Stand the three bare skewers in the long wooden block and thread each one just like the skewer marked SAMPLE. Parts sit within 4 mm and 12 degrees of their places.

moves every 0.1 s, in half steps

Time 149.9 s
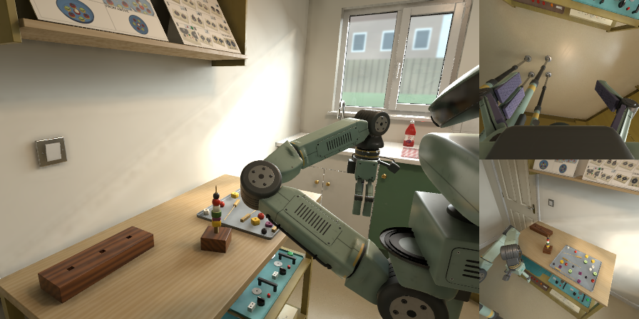C515 R587584440500600500533500595120e510557405

hold
E507490
E521469
E536446
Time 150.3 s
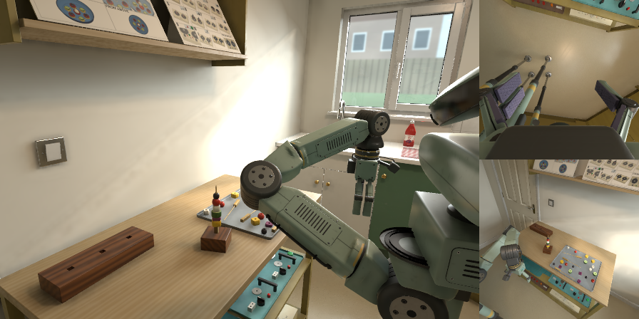C515 R587584440500600500533500595120e510557405

E542437
E533451
hold
hold
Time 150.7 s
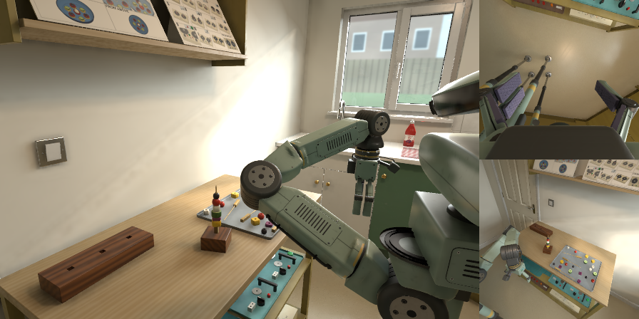C515 R587584440500600500533500595120e510557405

hold
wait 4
R502498499499500498500
R506494498494500492500
R512486495487498485500e496502495
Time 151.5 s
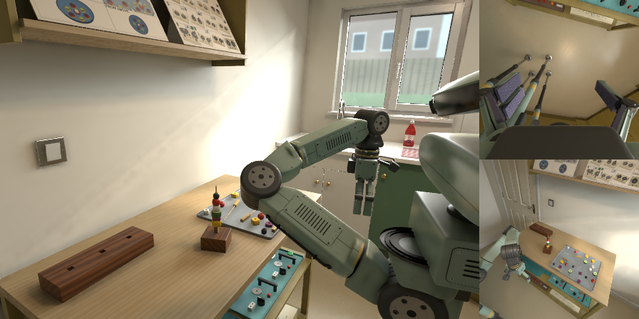C515 R587584440502600498533501595120e510557406

R521476493481496474500e495498491
R526462491476496465500e492502491
R532442495472494453500e491506489
R531422500469494443500e490508488
